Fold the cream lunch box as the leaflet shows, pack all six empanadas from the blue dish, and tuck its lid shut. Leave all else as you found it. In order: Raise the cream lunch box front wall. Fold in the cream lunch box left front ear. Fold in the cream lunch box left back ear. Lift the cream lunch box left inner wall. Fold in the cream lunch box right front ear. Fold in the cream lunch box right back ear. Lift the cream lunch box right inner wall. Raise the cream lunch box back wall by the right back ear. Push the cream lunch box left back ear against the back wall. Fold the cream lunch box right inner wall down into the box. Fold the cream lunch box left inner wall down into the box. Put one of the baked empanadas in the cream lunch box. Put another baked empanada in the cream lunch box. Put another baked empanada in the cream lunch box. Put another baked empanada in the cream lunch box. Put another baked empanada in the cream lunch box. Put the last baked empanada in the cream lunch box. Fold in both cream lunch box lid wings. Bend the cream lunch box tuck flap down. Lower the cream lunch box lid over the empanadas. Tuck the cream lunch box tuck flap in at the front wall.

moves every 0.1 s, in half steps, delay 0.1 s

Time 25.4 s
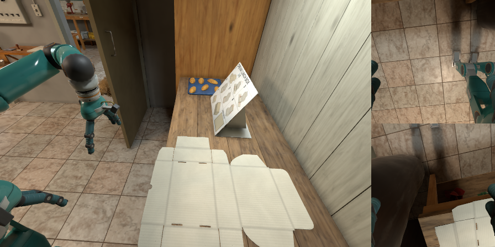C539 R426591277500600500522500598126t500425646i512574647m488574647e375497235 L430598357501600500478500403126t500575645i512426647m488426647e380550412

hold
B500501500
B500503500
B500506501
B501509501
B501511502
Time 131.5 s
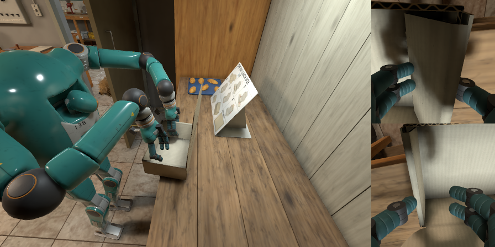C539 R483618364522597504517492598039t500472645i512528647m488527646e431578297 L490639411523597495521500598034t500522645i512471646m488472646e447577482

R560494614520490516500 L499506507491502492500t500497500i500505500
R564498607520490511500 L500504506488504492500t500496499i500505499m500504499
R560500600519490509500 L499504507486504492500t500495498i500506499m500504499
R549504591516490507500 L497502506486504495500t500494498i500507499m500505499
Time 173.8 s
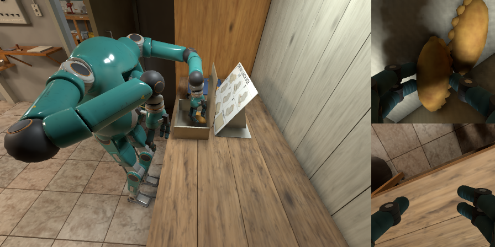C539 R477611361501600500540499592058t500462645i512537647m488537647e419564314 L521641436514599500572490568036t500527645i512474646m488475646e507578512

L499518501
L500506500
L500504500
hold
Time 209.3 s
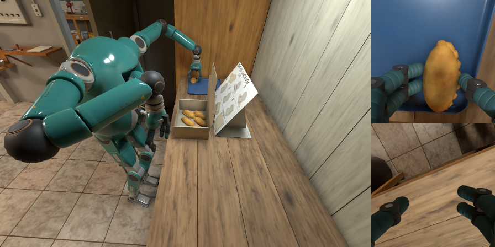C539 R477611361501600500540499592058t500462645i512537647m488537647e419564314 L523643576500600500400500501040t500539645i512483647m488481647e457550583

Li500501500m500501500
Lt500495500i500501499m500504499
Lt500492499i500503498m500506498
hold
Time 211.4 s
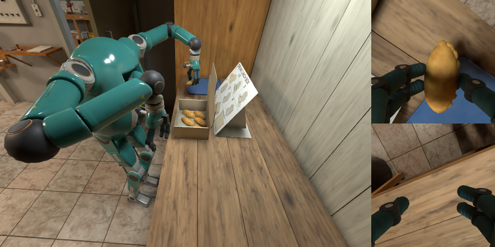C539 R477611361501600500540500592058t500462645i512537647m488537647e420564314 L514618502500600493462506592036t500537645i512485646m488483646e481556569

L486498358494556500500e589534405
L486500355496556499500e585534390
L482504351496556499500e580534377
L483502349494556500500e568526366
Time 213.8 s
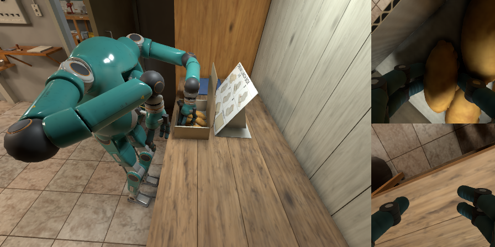C539 R476611361501600500540499592058t500462645i512537647m488537647e419564314 L504642421493599491572511568038t500537645i512483647m488481647e506581502

Lt500509501i500488500m500489500
Lt500514501i500481500m500483500
Lt500515501
Lt500516501
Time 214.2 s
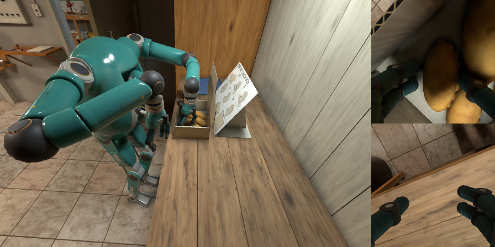C539 R476611361501600500540499592058t500462645i512537647m488537647e419564314 L503642421493599491572511568058t500542645i512466647m488466647e506581502

Lt500515500
L503496506t500514500
L503480506t500512499
L501448501t500504500
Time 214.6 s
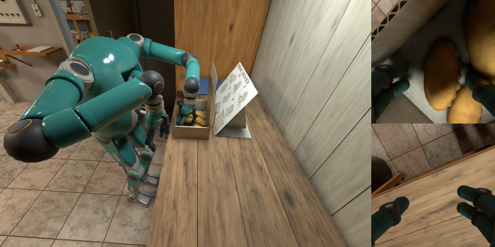C539 R476611361501600500540499592058t500462645i512537647m488537647e419564314 L504641422493599491572511568074t500554646i512463647m488463647e507580502

L501420499t500494500e509450503
L500408506500498500500t500489500
L502410521503490500500t500488500
L504426539503482500500t500490500
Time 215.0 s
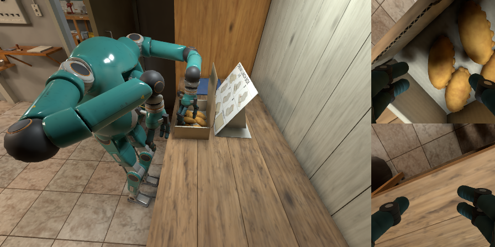C539 R476611361501600500540499592058t500462645i512537647m488537647e419564314 L504624423493599490571512569069t500549645i512463647m488463647e508569504

L504454554503476500500t500492500
L503476569506472500500
L505484579506470500500
L507486589506470500500
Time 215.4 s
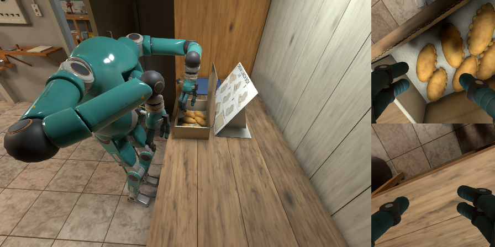C539 R477611361501600500540499592058t500462645i512537647m488537647e419564314 L505614436495600492557509582060t500540645i512463647m488463647e508565518

L506488596507470498500
L507490606507470498500e476478595
L508492614506470500500e463476606
L508494629506470500500
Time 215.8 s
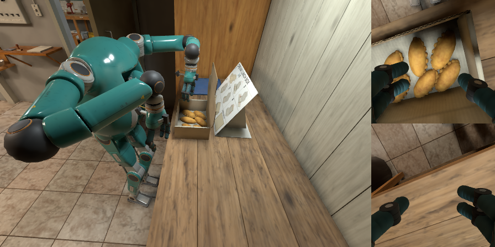C539 R477611361501600500540499592058t500462645i512537647m488537647e419564314 L507612458498600495536505593060t500539645i512463647m488463647e503561539

L508494637507470498500
L509496648507470498500
L510498655506470500500
L506498624506478500500
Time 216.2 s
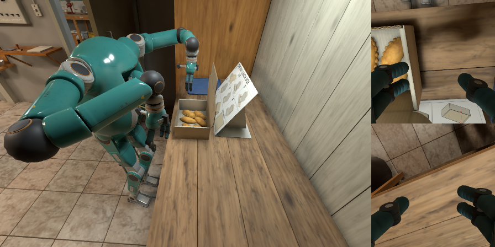C539 R477611361501600500540499592058t500462645i512537647m488537647e419564314 L509611494500600499510501599060t500539645i512463647m488463647e484554566

L503498558
L502500510
hold
hold
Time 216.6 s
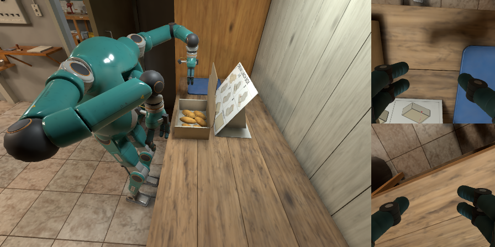C539 R477611361501600500540499592058t500462645i512537647m488537647e419564314 L510611502500600500506500600060t500539645i512463647m488463647e479552570

hold
B499500501
B491496510
L500500500 B477490524
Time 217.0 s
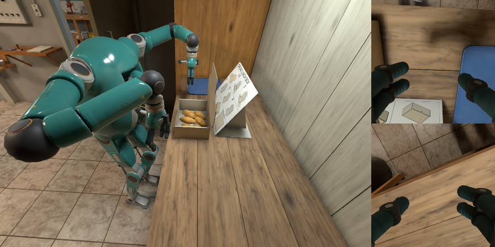C539 R477611361501600500540500592058t500462645i512537647m488537647e419564314 L509611502500600500506500600060t500539645i512463647m488463647e476552571

B465484538
B458481545
B460482543
B470486533
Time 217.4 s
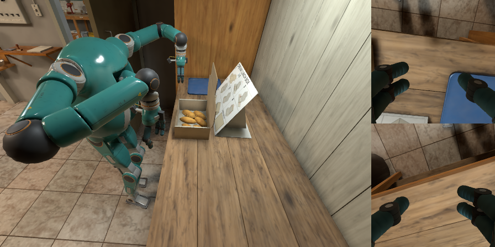C539 R468610367501600500527499596058t500462645i512537647m488537647e419564312 L482610511501600500493500600060t500539645i512463647m488463647e443552574

B485493517
hold
R509502503499500501500
hold
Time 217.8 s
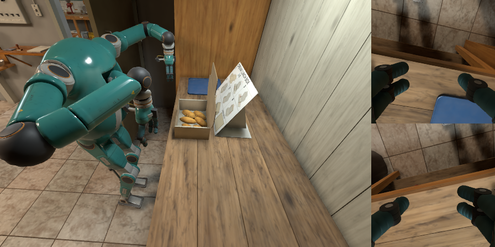C539 R468611368501600500524500597058t500462645i512537647m488537647e419564312 L477611512500600500490500599060t500539645i512463647m488463647e435552574

hold
hold
hold
hold
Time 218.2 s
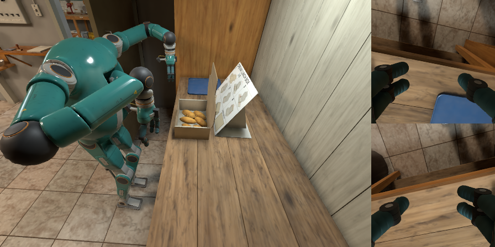C539 R467611368501600500524500597058t500462645i512537647m488537647e419564312 L477611512500600501490499599060t500539645i512463647m488463647e435552574

hold
hold
R546486516505472489500 L542486479493526490500
R593478533511446480500 L586478458485552481500
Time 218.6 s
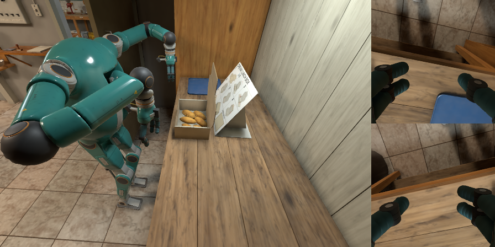C539 R471610369504600502516498599058t500462645i512537647m488537647e421565313 L480609510503600498498502600060t500539645i512463647m488463647e437553574

R611478539513438477500 L603480452484562479500
R611480539513436477500 L602482450484562479500
R609480539512436476500 L599478450482562478500
R610480538513436474500 L599478450484562476500
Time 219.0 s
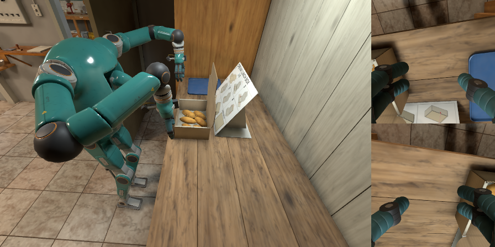C539 R496605378516597516467490594058t500462645i512537647m488537647e434570321 L503604499514597481545511589060t500539645i512463647m488463647e447558567

R610480538515436476500 L600482452484562476500
R604482535513440477500 L595484455484558479500e544518456
R564488522507462484500 L557492474490536488500
R520496508 L518496492
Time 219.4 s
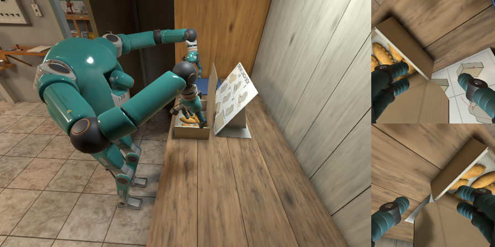C539 R517601385520593532431490572058t500462645i512537647m488537647e444573330 L522601489516592466576510564060t500539645i512463647m488463647e456562558

R500498500 L497498500500502497500
hold
R508502500500500500500 L507502498
R548506501500496500500 L548506490500504500500
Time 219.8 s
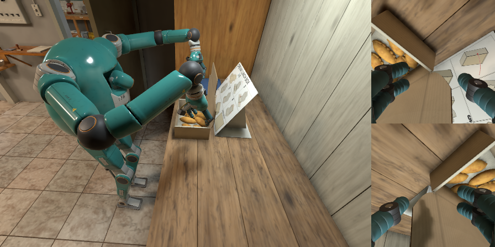C539 R517601385521592532431491572058t500462645i512537647m488537647e445573331 L522601489517592465577509563060t500539645i512463647m488463647e456562558

R582508506500494500500 L581510478503506500500
R571506523499498501500 L570508461501504501500
R538502541499504501500 L537502449501500501500
R514496552502514504500 L511498444500490503500
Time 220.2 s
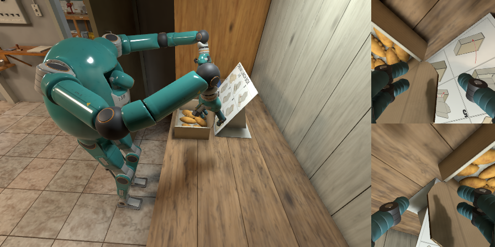C539 R530603388519593532429490570058t500462645i512537647m488537647e454571343 L535602483515593465579510561060t500539645i512463647m488463647e466564544

R503492552504526507500 L500494445496476507500
R501480540509542514500 L497482459493458513500
R498470523512556519500 L495470476491444519500e505478489
R489472512513562521500 L488472486489438523500e500478500
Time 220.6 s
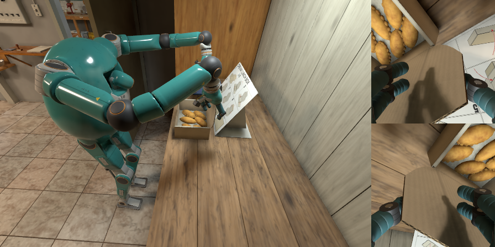C539 R532599398520593532450481585058t500462645i512537647m488537647e457569348 L535599473516593466561518577060t500539645i512463647m488463647e469561539

R480484509512564522500e495492490 L483480492489436523500
R478494509513564524500 L479492494489436523500
R481490512515564522500 L479490491489434523500t500499500
R481494518513562521500 L478494482489434523500
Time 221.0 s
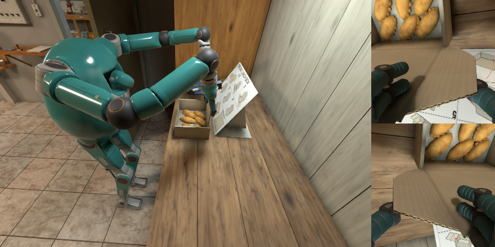C539 R527596401520593532505466594059t500461645i512537647m488537647e456569346 L531596470516593466508533594060t500539645i512463647m488463647e468559540

R480496527513560521500 L478494474491438521500m500499500
R477498545509538514500 L473496458495462514500
R478500559502510504500 L470498444497488506500t500498500m500497500
R482500566496480493500t500503500 L474500437501520493500
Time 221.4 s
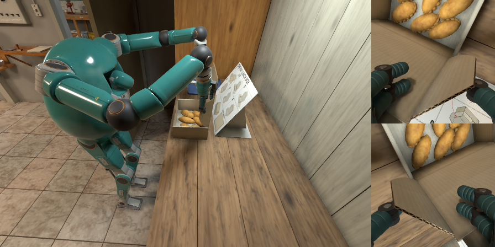C539 R523595408520593532534463586061t500459645i512537647m488537647e457570348 L526595464516593466477537590061t500541646i512463647m488463647e469559538

R480504559492456485500t500504500 L476504444505544486500t500496500m500499500
R455512518494456486500 L454512490505544486500t500495500e489502523
R428522471498464490500t500505500 L433518536500532489500
R434526430503474494500 L436512544498508496500t500495500
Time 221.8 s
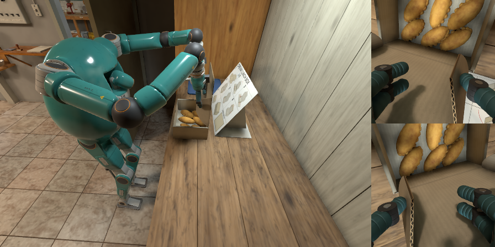C539 R515597415519592533507465593060t500460646i512537647m488537647e455573344 L517597458515592465505535594060t500539646i512463647m488462647e467560543

R458524402504484498500t500503500 L456496527499482501500
R480516387506494503500t500501500 L479454502497456506500t500498500
R495508388507506510500t500499500 L491416483499440510500t500502500
R514498412509528520500t500498500 L496402475499434510500
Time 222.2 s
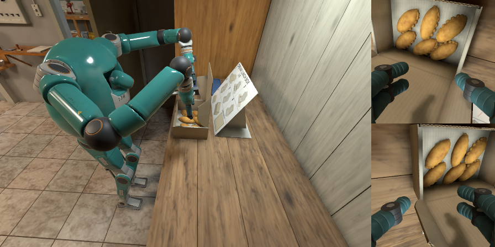C539 R507601394517591538498462592057t500463646i512537647m488537647e441576328 L509591462521592467486537592057t500536646i512463647m488462647e465554546

R535494437509548531500 L499406472499432510500
R560490457510556537500 L506420470499432510500
R573488472509554534500 L516432466497432509500t500501500e516440433
R549492486505534521500 L527442460497432509500e515444423
